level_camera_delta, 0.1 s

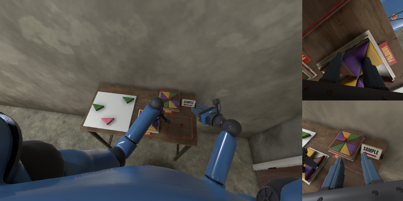R 257 661 362, -35 58 74, 91 0 42, 38. L 27 810 344, 0 100 -1, -80 0 -60, 43. Base. Camera 855, 0 85 53, 100 0 0

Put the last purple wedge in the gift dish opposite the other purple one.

R500500500 L500503499501500500513 B500500500
